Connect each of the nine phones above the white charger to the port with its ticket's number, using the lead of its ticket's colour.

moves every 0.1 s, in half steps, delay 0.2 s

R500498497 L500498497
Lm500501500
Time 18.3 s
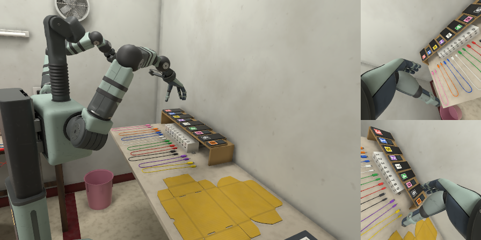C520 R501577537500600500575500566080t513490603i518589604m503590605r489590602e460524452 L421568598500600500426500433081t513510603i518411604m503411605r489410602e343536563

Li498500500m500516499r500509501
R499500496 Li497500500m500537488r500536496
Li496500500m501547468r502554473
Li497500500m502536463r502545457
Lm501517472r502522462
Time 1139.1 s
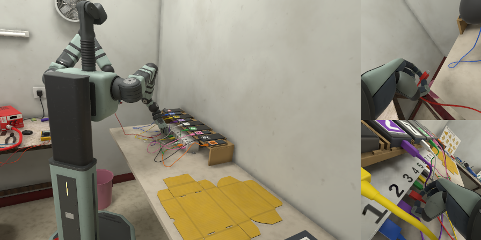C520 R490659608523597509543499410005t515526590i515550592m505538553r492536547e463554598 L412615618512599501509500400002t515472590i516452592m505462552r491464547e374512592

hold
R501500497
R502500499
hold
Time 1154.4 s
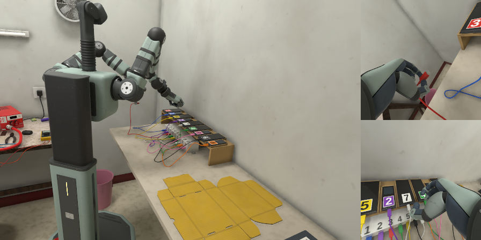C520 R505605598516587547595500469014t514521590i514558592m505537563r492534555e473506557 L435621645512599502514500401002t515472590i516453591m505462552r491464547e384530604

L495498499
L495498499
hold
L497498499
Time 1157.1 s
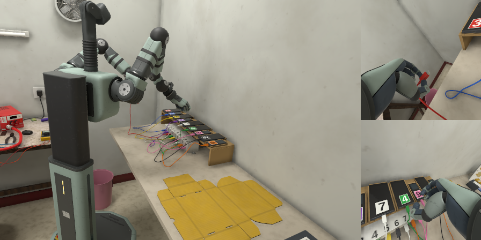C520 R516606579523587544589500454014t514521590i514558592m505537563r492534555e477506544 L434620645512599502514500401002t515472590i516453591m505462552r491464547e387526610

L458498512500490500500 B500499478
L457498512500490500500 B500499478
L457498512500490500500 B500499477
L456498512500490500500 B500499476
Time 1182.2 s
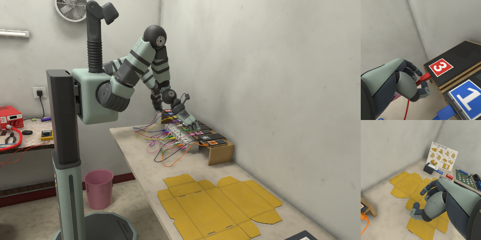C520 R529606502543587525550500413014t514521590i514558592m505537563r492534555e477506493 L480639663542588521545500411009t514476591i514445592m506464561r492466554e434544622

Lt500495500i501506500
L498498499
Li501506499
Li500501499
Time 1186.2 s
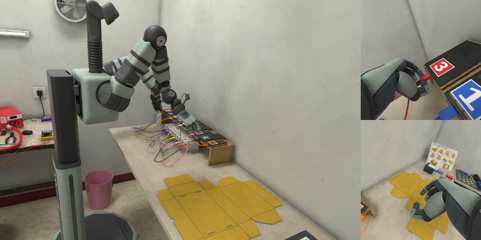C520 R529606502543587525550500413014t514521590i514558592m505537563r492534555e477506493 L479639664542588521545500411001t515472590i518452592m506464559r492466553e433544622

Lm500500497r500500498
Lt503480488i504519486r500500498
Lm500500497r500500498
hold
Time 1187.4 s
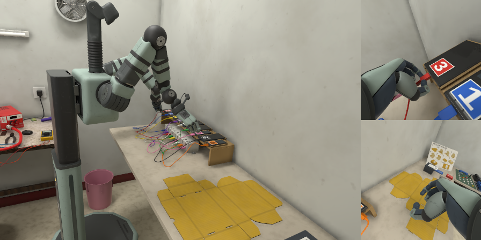C520 R529605502543587525550500413014t514521590i514558592m505537563r492534555e477506493 L479639663542588521545500411002t514472591i515452592m506463553r492465548e433544622

Lt500501500i500499500
Lt500505500i500496500
Li499496499
Lt500502499i499496499m500500502r500500502
Lt500499500m500500505r500500504
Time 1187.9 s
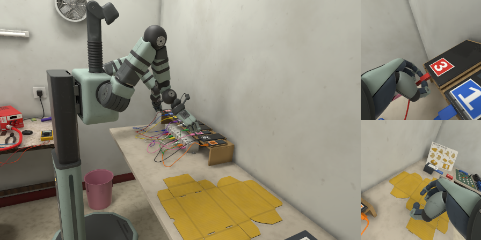C520 R529605502543587525550500413014t514521590i514558592m505537563r492534555e477506493 L479639663542588521545500411007t514476591i515448593m506464554r492466548e433544622

Lt500498500i500499500m500500505r500500505
L498500499m500500505r500500504
L498502499i500501500m499500504r500500503
L498502499r500500502
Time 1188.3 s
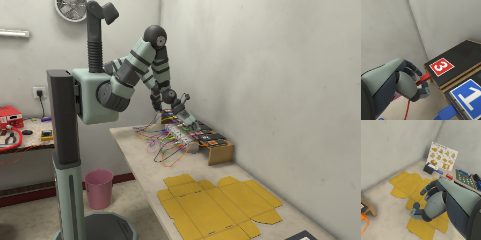C520 R529605502543587525550500413014t514521590i514558592m505537563r492534555e477506493 L479639663542588521545500411009t514476591i515445592m506464559r492466553e433545622

hold
Lt500499500i500502500
Lt501496500i501505500
hold
Lt500496500i500505500
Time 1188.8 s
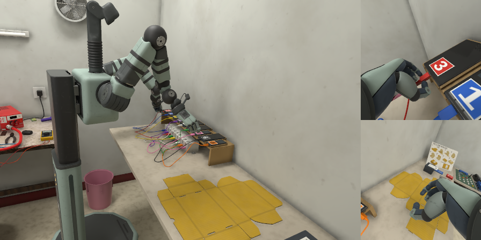C520 R529605502543587525550500413014t514521590i514558592m505537563r492534555e477506493 L479640663542588521545500411007t514475591i515447592m505464562r492466555e434545622

L498500499t500502500i500505500
Lt500500498i500503498
Lt501492495i502509494m500499498r500500498
Lt502484491i503513490m501500497
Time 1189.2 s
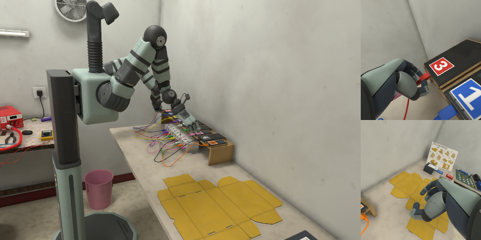C520 R529605502543587525550500413014t514521590i514558592m505537563r492534555e477506493 L479640663542588521545500411003t515474591i515451593m505464562r492466555e434545622

Lt502484491i503514491r500500497
Lt502483492i503515491m500500497
Lr500500498
Lm500500497r500500498
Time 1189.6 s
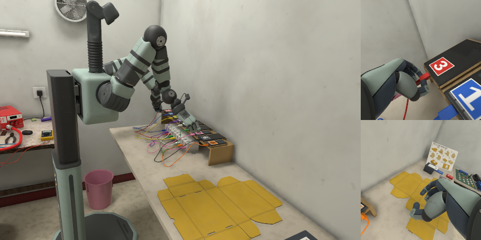C520 R529605502543587525550500413014t514521590i514558592m505537563r492534555e477506493 L479640663542588521545500411001t515472589i516452591m506464559r492466553e434545622

L498498499t502483491i503516490r500500498
L498496499
Lm500500498r500500498
L498494499
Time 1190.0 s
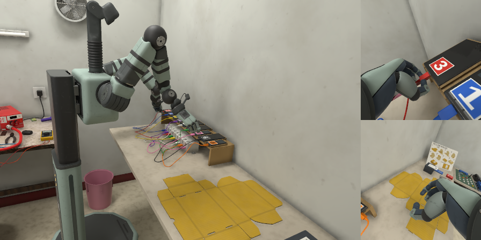C520 R529605502543587525550500413014t514521590i514558592m505537563r492534555e477506493 L479640663542588521545500411000t515471590i516452591m506464556r492466550e434545622

hold
Li503517489m500499498r500499499
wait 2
L497498497
L495498496r500499499
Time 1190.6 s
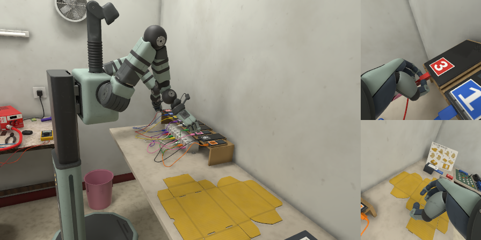C520 R529605502543587525550500413014t514521590i514558592m505537563r492534555e477506493 L479639663542588521545500411001t515471590i516453592m505463553r492465548e433545622

L493498496
L491498495
L487498494
L485500493
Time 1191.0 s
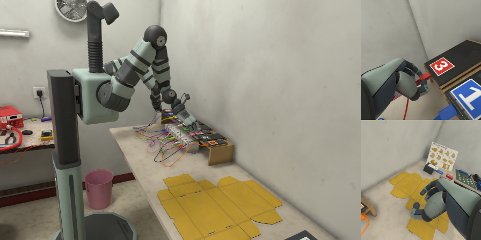C520 R529606502543587525550500413014t514521590i514558592m505537563r492534555e477506493 L479639663542588521545500411001t515471591i516453592m505463553r492464547e433544622

L485500493500500500500
L489496494
L494498498
hold
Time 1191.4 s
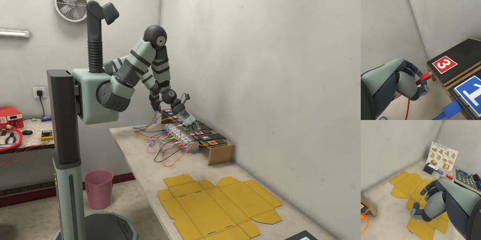C520 R529605502543587525550500413014t514521590i514558592m505537563r492534555e477506493 L477639662542588521545500411001t515471591i516453592m505463553r492464547e433544622

hold
hold
L498498499499500504500
L500496500496500507500
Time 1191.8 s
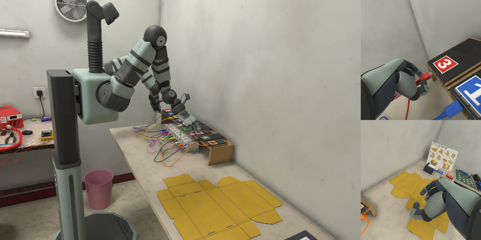C520 R529606502543587525550500413014t514521590i514558592m505537563r492534555e477506493 L477639662542588521545500411001t515471591i516453592m505463553r492464547e433544622

L504496501495500509500
L504498501495500509500
L502500501
L502498501
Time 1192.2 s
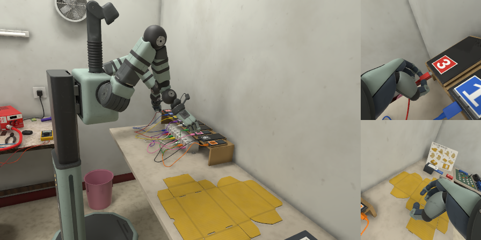C520 R529605502543587525550500413014t514521590i514558592m505537563r492534555e477506493 L477639662538591519545499411001t515471591i516453592m505463553r492464547e433544622

hold
L498498499
hold
hold
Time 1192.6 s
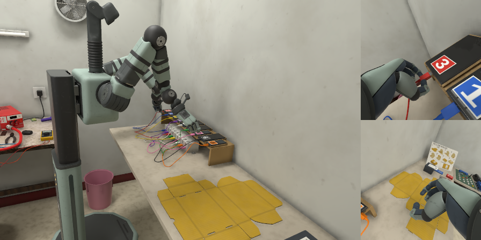C520 R529605502543587525550500413014t514521590i514558592m505537563r492534555e477506493 L478639663536592517545499411001t514471591i516453592m505463553r492464547e433544622

hold
L498496499
hold
L497496501
hold
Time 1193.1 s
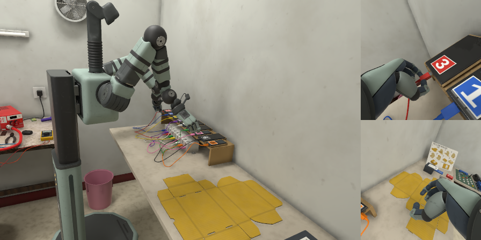C520 R529605502543587525550500413014t514521590i514558592m505537563r492534555e477506493 L478639663536592517545499411001t514471591i516453592m505463553r492464547e433544622

L500498500
L502498501
L502498501
L502498501
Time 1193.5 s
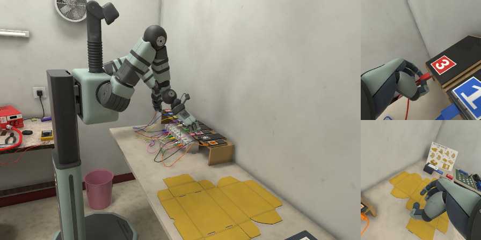C520 R529605502543587525550500413014t514521590i514558592m505537563r492534555e477506493 L478639663536592517545499411001t514471591i516453592m505463553r492464547e433544622

L502498501500498500500
hold
L503496499
hold
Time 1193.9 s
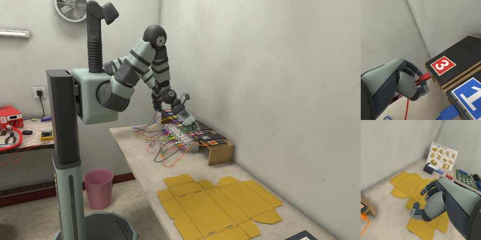C520 R529605502543587525550500413014t514521590i514558592m505537563r492534555e477506493 L478639663536592518546499411001t513471591i516453592m505463553r492464547e434544621

hold
Lt505484490
hold
Lt505481488i504518486
L503498499500496500500t505480487i505519485
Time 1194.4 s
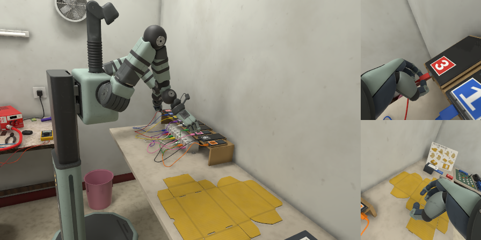C520 R529605502543587525550500413014t514521590i514558592m505537563r492534555e477506493 L478639663535592518546499411001t513471591i516453592m505463553r492464547e434544621

L503498499500494500500i505520484
L504498499501494498500
L504496501501496498500t504479486i505519485
L506496502500496500500
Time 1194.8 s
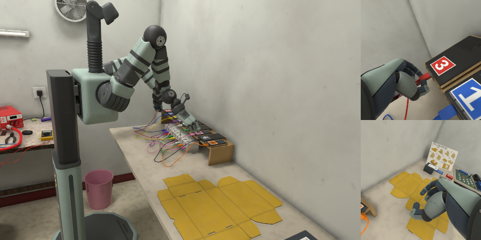C520 R529605502543587525550500413014t514521590i514558592m505537563r492534555e477506493 L478639663535592518548500412001t515471591i515453592m505463553r492464547e434545621

hold
L506498502
hold
hold
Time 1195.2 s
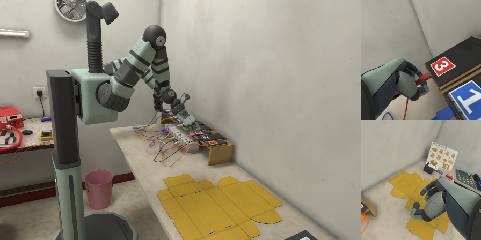C520 R529605502543587525550500413014t514521590i514558592m505537563r492534555e477506493 L479639663534592519551500414001t514471590i515453592m505463553r492464547e435545620

Lt505477485i505521483
L506498502499498497500t506476483i506522481
L508498503t506476482i506523481
L509496503499498497500
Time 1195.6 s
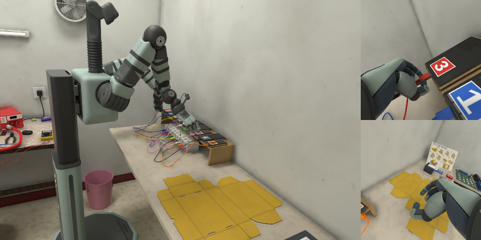C520 R529605502543587525550500413014t514521590i514558592m505537563r492534555e477506493 L479639663534592519551499414000t514471591i515453592m505463553r492464547e435546620

L510496501
L511498504501498498500
L511498504
hold
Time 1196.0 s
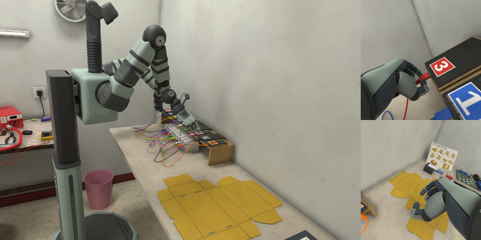C520 R528605502543587525550500413014t514521590i514558592m505537563r492534555e477506493 L479639663535592519552498415000t514471590i515453591m505463553r492464547e435546620

hold
L506498502500500500500
hold
L506496502
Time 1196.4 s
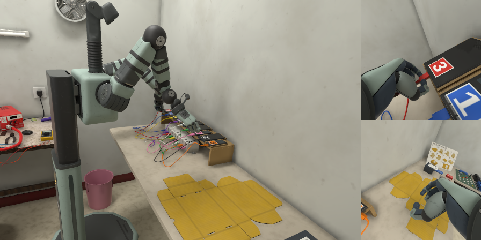C520 R529605502543587525550500413014t514521590i514558592m505537563r492534555e477506493 L480639663534592519553498415000t515471590i515453591m505463553r492464547e436546620

L508496502
L509496505501504498500
L511496506
hold
L511496504
hold
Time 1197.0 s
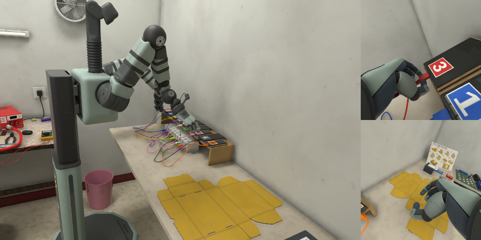C520 R528605502543587525550500413014t514521590i514558592m505537563r492534555e477506493 L480639663535592519551498414000t514471590i515453591m505463553r492464547e436546620

L511496504
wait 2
L508496503
L506498502
L504498501
L500498500500500500500
L500498500
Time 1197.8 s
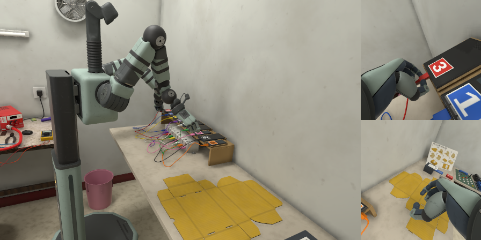C520 R528605502543587525550500413014t514521590i514558592m505537563r492534555e477506493 L480639664535592519551498414000t514470590i515453591m505463553r492464547e436546620

L500498500t504481487i504518486
Lt501493496i501507496
Lt499500500i500501500
Lt500501500i500499500
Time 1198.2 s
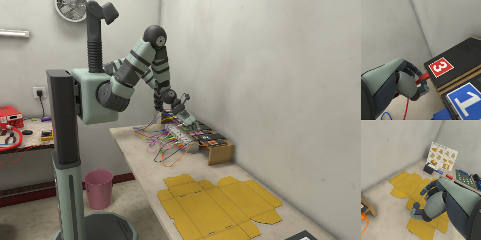C520 R529605502543587525550500413014t514521590i514558592m505537563r492534555e477506493 L480639663535592519551498414000t515471591i516453591m505463553r492464547e435546620

hold
Lt501500499i500500499
Lt501502499i500498499
Lt501506499i499494499m500501503r500501502
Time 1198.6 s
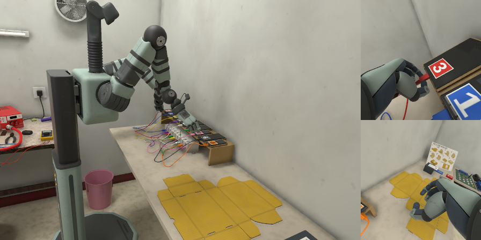C520 R529606502543587525550500413014t514521590i514558592m505537563r492534555e477506493 L480639664535592519551498414004t514473591i515451592m505463553r492464547e435546620

Li499493500m500500505r500501504
Lt500502500i499496500m500500505r500502505
Li500499500m500500505r500501505
Lt500498501i500501500m500500505r500501504
L496498499r500500503
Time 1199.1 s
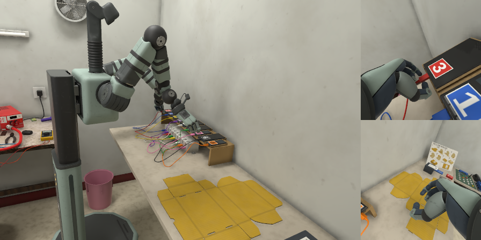C520 R529605502543587525550500413014t514521590i514558592m505537563r492534555e477506493 L480639664535592519551498414012t515478590i514444591m505463557r492466551e435546620

L489486494
L478470491
L468448487
L460432487
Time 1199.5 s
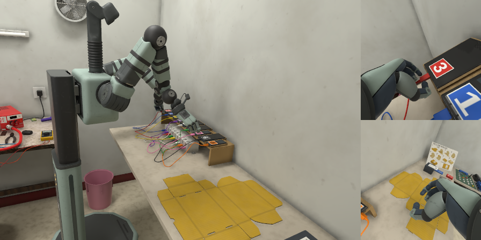C520 R529606502543587525550500413014t514521590i514558592m505537563r492534555e477506493 L479638663535592519551498414009t515476591i514445591m506463562r492466555e435545620

L448422485
L438418484t500502500i500498500
L430422483t499504500i499496500
L428428483
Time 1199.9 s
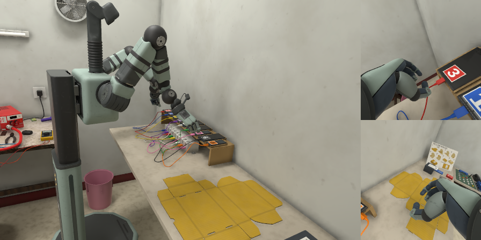C520 R529606502543587525550500413014t514521590i514558592m505537563r492534555e477506493 L471624660535592519551498414009t515476591i514445591m505463562r492466555e426532621

L432436484i500498500
L439446486t500501500
L449458488
L463468490
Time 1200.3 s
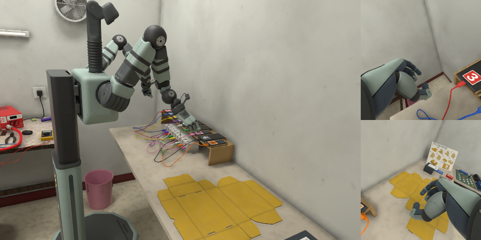C520 R529605502543587525550500413014t514521590i514558592m505537563r492534555e477506493 L456608656535592519551498414015t514480591i514441592m505463562r492466555e410518621

L478482495
hold
hold
hold
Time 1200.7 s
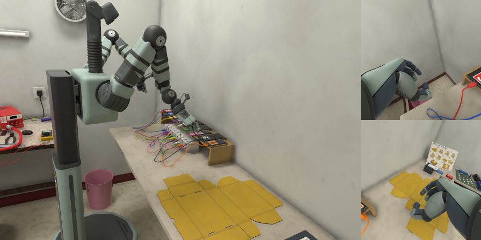C520 R529605502543587525550500413014t514521590i514558592m505537563r492534555e477506493 L448601655535592519551498414015t514480591i514441592m505463562r492466555e400512620

hold
hold
hold
hold
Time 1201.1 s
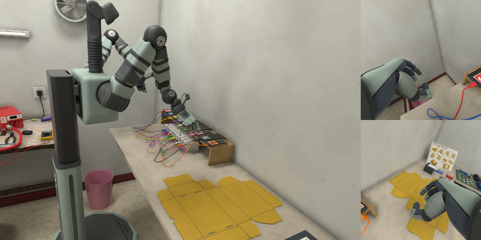C520 R529606502543587525550500413014t514521590i514558592m505537563r492534555e477506493 L448601655535592519551498414015t514480591i514441592m505463562r492466555e400512620

hold
hold
hold
hold
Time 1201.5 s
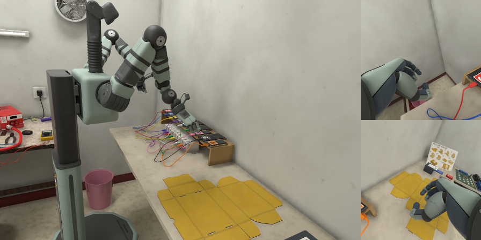C520 R529605502543587525550500413014t514521590i514558592m505537563r492534555e477506493 L448601655535592519551498414015t514480591i514441592m505463562r492466555e400512620

hold
hold
hold
hold
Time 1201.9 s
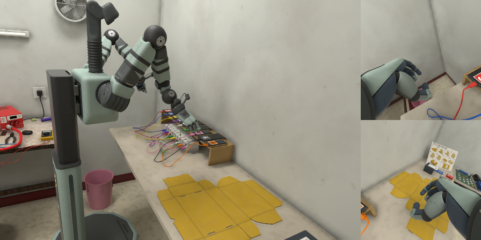C520 R529605502543587525550500413014t514521590i514558592m505537563r492534555e477506493 L448601655535592519551498414015t514480591i514441592m505463562r492466555e400512620

done
